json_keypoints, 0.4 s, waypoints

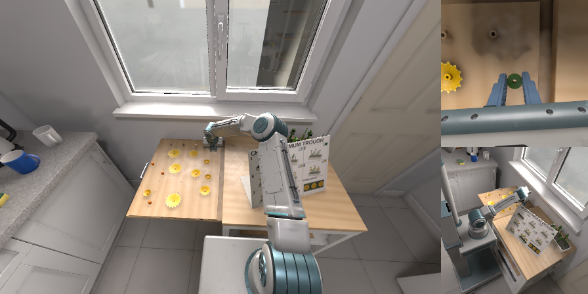R 696 234 32, 30 2 -95, 7 -100 0, 23. Base. Head 3 46. Camera 4 155 768, 70 3 -72, 5 -100 0
{"arm": {"points": [659.9, 231.8, 146.5, 694.1, 255.4, 31.9, 697.2, 212.8, 32.1]}, "base": [0.0, 0.0, 0.000], "head": [0.049, 0.798]}

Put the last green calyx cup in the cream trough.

{"arm": {"points": [670.0, 114.2, 221.8, 705.9, 121.0, 107.0, 704.4, 101.1, 107.1]}}
